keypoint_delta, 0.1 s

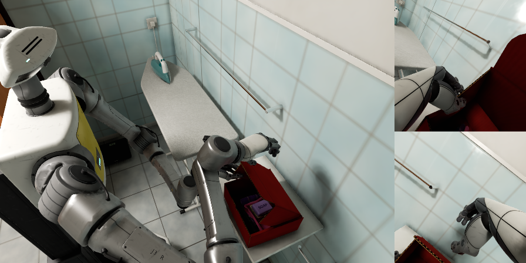R 176 652 539, 37 91 20, 80 -42 42, 48, tips 13 19 134, 25 83 136, 7 83 136, -11 84 132. L 128 843 604, 93 35 -8, -8 0 -100, 2, tips 18 -44 133, 25 -63 135, 6 -61 135, -11 -57 131. Base. Camera 999, -4 70 71, 100 6 0

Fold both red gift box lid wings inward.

R497510501500501500500501500t500500500i500499500m500499500r500500500 L500500500501501503500501494t500495498i499507498m500501499r500500500 B500500500
